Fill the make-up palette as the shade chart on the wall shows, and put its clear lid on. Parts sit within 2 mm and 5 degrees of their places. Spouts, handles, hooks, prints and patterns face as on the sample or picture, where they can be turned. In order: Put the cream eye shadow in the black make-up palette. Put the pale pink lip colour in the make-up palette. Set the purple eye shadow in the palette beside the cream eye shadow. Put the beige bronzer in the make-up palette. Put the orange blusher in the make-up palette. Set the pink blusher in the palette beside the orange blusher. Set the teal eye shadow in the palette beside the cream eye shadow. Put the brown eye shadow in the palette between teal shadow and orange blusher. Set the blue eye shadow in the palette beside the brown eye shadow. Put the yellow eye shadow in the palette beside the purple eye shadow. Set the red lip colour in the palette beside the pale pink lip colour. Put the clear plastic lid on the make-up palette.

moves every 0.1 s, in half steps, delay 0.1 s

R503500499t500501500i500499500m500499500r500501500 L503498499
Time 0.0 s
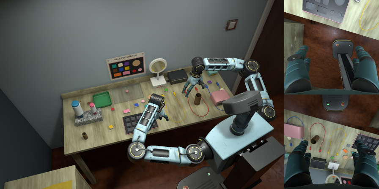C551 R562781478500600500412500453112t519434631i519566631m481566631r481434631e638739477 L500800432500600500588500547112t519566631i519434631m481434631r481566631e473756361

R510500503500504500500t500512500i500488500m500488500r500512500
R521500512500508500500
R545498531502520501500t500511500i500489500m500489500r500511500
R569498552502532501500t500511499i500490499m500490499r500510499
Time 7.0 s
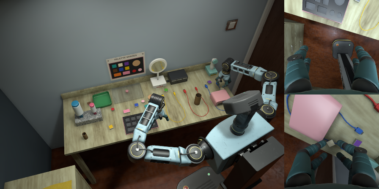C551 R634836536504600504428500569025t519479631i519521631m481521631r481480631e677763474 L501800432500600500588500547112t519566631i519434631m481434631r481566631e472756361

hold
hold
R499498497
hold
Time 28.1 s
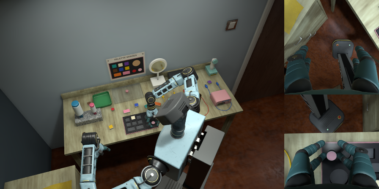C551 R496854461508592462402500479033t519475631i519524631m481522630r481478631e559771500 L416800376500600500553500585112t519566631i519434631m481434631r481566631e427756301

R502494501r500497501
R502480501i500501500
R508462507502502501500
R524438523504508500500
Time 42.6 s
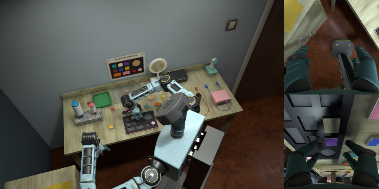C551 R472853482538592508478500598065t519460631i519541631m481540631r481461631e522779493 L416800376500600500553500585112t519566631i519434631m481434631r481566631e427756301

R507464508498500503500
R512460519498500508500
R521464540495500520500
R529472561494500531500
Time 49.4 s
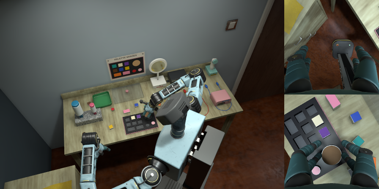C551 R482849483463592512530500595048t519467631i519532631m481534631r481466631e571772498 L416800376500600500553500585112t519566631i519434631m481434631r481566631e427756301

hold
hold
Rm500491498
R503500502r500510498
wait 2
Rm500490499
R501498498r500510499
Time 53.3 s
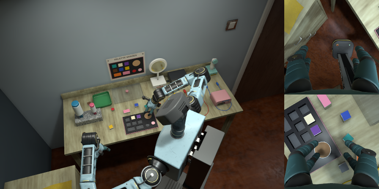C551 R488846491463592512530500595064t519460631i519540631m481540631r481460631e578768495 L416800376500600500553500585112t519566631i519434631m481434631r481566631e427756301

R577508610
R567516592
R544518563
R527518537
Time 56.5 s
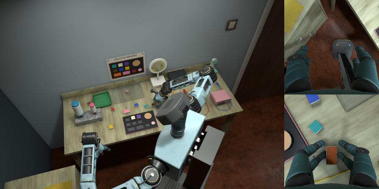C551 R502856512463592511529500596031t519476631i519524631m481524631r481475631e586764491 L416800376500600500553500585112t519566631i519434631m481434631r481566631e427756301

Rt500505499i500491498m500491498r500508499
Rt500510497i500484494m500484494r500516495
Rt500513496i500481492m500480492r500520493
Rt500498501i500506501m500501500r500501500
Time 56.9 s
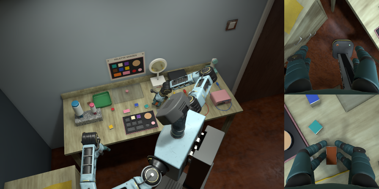C551 R502856512463592511529500596012t519484629i519512628m481520631r481479631e586764491 L416800376500600500553500585112t519566631i519434631m481434631r481566631e427756301

R501490498t500493503i500512504
R501474498m500501501
R497458494500498500500r500502500
R488446484500496500500
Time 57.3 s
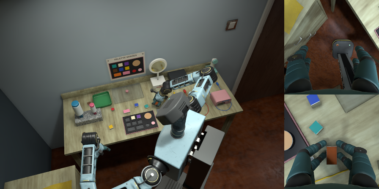C551 R502854511463592511529500596023t519480631i519519630m481522631r481478631e586764491 L416800376500600500553500585112t519566631i519434631m481434631r481566631e427756301

R472448468502492501500m500498500
R450456443500486500500r500502500
R430470422500480500500
R415482404500476500500m500497499
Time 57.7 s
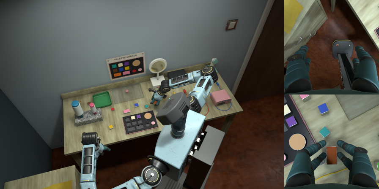C551 R497847506462592510525500597025t519479631i519521631m481523632r481478631e587762491 L416800376500600500553500585112t519566631i519434631m481434631r481566631e427756301

R407490397500472500500
R404494391500472500500r500503500
R402496390499472502500m500497499e404540534
R401498387499472502500m500497499
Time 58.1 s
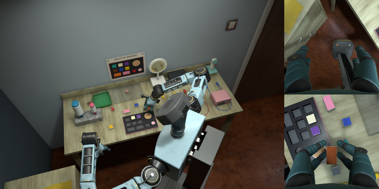C551 R483845491462592504511500599025t519479631i519521631m481522631r481478632e578768495 L416800376500600500553500585112t519566631i519434631m481434631r481566631e427756301

R400498389501470503500m500496499r500503499
R402498390502470501500
R402498390500470500500
R404500391500472500500r500504498
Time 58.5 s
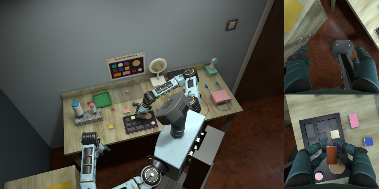C551 R468845474461592499496500600025t519479631i519521631m481522631r481478632e561774500 L416800376500600500553500585112t519566631i519434631m481434631r481566631e427756301

R410506397499474502500
R423514409499478502500m500496499e393530484
R441520431499482502500
R463520456r500504499
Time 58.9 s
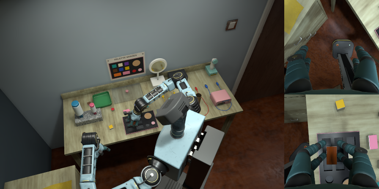C551 R454847459462592493482500598025t519479631i519521631m481522631r481479631e543780499 L415800376500600500553500585112t519566631i519434631m481434631r481566631e427756301

R481516477m500495499
hold
hold
Rr500505499
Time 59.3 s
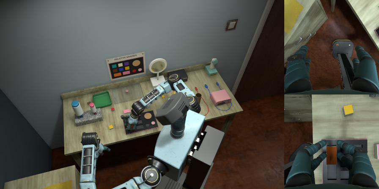C551 R450849455462592492479500598025t519479631i519521631m481521631r481479631e536782497 L416800376500600500553500585112t519566631i519434631m481434631r481566631e427756301

R503500499
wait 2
R502506501
R500514500m500495498
R500518500
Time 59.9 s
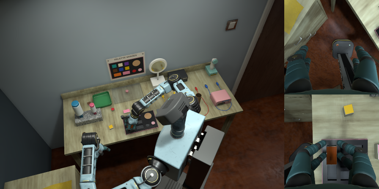C551 R450850455462592492479500598025t519479631i519521631m481521631r481479631e536782497 L416800376500600500553500585112t519566631i519434631m481434631r481566631e427756301

R500520500
R503516499m500495499
R503512499r500506499
R503508499m500494499
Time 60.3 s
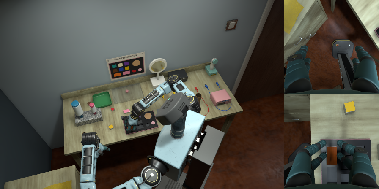C551 R450853455462592492479500598025t519479631i519521631m481521631r481479631e536784497 L415800376500600500553500585112t519566631i519434631m481434631r481566631e427756301

hold
hold
hold
Rt500494500i500506500m500500499r500500499
Rm500501499r500498499
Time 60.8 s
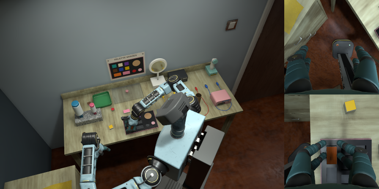C551 R450853455462592492479500598025t519479631i519521631m481521631r481479631e536784497 L416800376500600500553500585112t519566631i519434631m481434631r481566631e427756301

Rt500495500m500502499r500497499
Ri500503500m500503499r500497499
Rm500503500r500497500
Rm500503501r500497501
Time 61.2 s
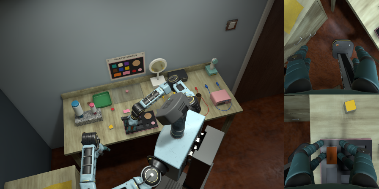C551 R450854455462592492479500598037t519473631i519526631m481523630r481476630e536784497 L415800376500600500553500585112t519566631i519434631m481434631r481566631e427756301

R503496499
R501486498m500502501
R502474501m500501500r500499500
R498462511
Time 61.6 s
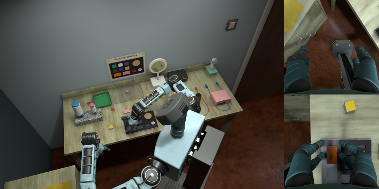C551 R450853455462592492479500598037t519473631i519527631m481527631r481473631e536784497 L416800376500600500553500585112t519566631i519434631m481434631r481566631e427756301

R496458528
R487464557500498500500
R483472585500496500500
R475482610
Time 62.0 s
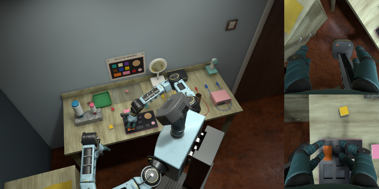C551 R449847460462592492478500598037t519473631i519527631m481527631r481473631e537782498 L416800376500600500553500585112t519566631i519434631m481434631r481566631e427756301

R472490627500496500500e508480507
R471496633500496500500
R470500635502496501500
R473508621502496501500
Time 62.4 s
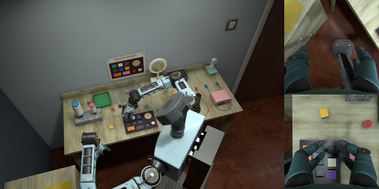C551 R445846478462592490476501597037t519473631i519527631m481527631r481473631e539779499 L416800376500600500553500585112t519566631i519434631m481434631r481566631e427756301

R478516601502496501500
R486520568
R493520540
hold
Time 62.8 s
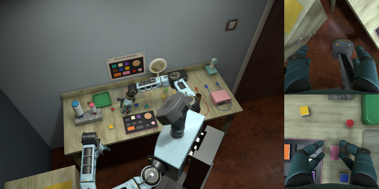C551 R441848494463592489474500596037t519473631i519527631m481527631r481473631e537779498 L416800376500600500553500585112t519566631i519434631m481434631r481566631e427756301

hold
hold
hold
R500514500
R499526502
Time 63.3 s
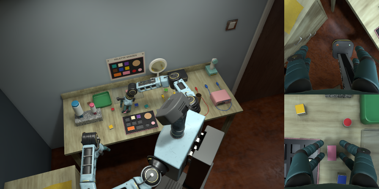C551 R441850495462592490474500596037t519473631i519527631m481527631r481473631e536780498 L416800376500600500553500585112t519566631i519434631m481434631r481566631e427756301

R499536502
R502536501
R503526499
hold
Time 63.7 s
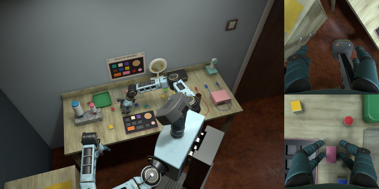C551 R440854495463592490474500596037t519473631i519527631m481527631r481473631e535782497 L416800376500600500553500585112t519566631i519434631m481434631r481566631e427756301

hold
hold
hold
Rt500506500i500495500m500495500r500505500
hold
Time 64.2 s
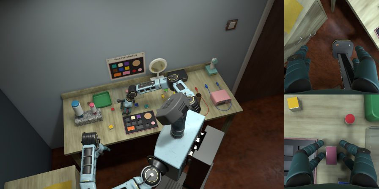C551 R441856495462592490474500596037t519473631i519527631m481527631r481473631e535783497 L416800376500600500553500585112t519566631i519434631m481434631r481566631e427756301

Rm500495500r500505500
Rt500503499i500497499m500497499r500504499
R503496499t500507498i500490498m500490498r500510498
R501482498t500500499i500498500m500498500r500502500
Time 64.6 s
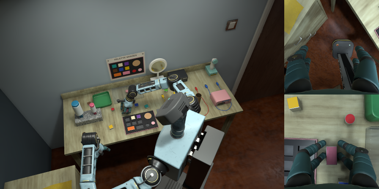C551 R441856495462592490474500596027t519479631i519522631m481522631r481478631e535783497 L416800376500600500553500585112t519566631i519434631m481434631r481566631e427756301

R502466497t500498501
R510454487i500503501
R520448474500502500500
R539454449m500498500r500502500e539474513
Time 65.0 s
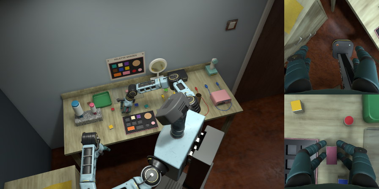C551 R441852495462592490474500596024t519479631i519520631m481522631r481478631e536781497 L416800376500600500553500585112t519566631i519434631m481434631r481566631e427756301

R555464421500504500500e546476513
R573478399r500503500e556480512
R583488382498504499500m500497500
R590496374497504501500
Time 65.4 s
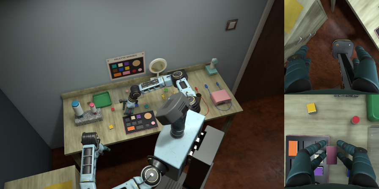C551 R447846486462592491475499597025t519479631i519520631m481522632r481478632e543778499 L416800376500600500553500585112t519566631i519434631m481434631r481566631e427756301

R590502374498504499500m500497499r500503499
R580508387498504499500m500497499
R567514405
R548518433m500496499
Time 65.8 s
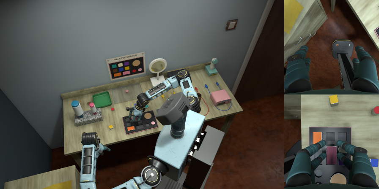C551 R460846467462592492478499597025t519479631i519520631m481522632r481478632e550778500 L416800376500600500553500585112t519566631i519434631m481434631r481566631e427756301

R530518457
R515512479r500504499
Rm500496498
hold
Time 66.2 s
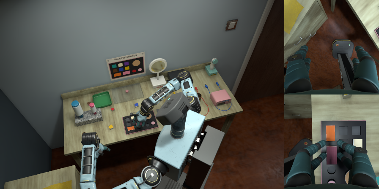C551 R466849459462592492478500598025t519479631i519520631m481522632r481478632e552779499 L416800376500600500553500585112t519566631i519434631m481434631r481566631e427756301

R503500499r500504498
Rm500496499
hold
hold
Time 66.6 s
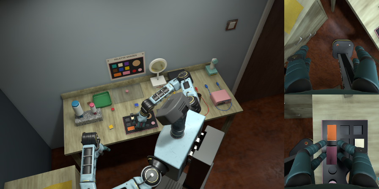C551 R466849458462592491478500598025t519479631i519520631m481521631r481478631e552780499 L416800376500600500553500585112t519566631i519434631m481434631r481566631e427756301

Rm500495499r500505499
R501500498
R500508500
R498514499
R500518500
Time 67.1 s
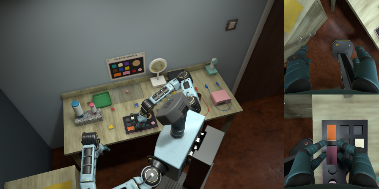C551 R466850458462592491478500598025t519479631i519520631m481521631r481479631e552780499 L416800376500600500553500585112t519566631i519434631m481434631r481566631e427756301

R500518500
R501516498
R501514498
Rm500494499
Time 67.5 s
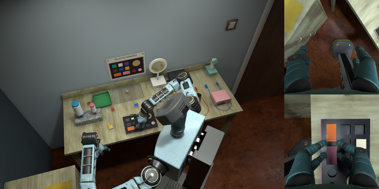C551 R466852458462592491478500598025t519479631i519520631m481521631r481479631e551781499 L416800376500600500553500585112t519566631i519434631m481434631r481566631e427756301

hold
Rr500506499
hold
hold
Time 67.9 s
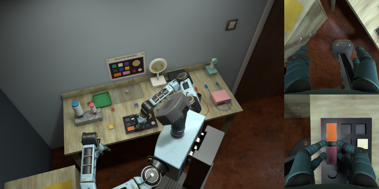C551 R466853458462592491478500598025t519479631i519520631m481521631r481479631e551781499 L416800376500600500553500585112t519566631i519434631m481434631r481566631e427756301

Rt500494500i500507501m500501500r500499500
Rm500502500r500498500
Ri500506500m500503499r500497499
Rm500503499r500497499
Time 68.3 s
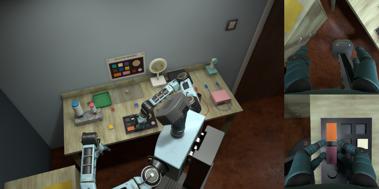C551 R466854458462592491478500598033t519475631i519524631m481522631r481477631e551781499 L416800376500600500553500585112t519566631i519434631m481434631r481566631e427756301

Rm500504500r500497500
Rr500497501
R503496499
R503486499
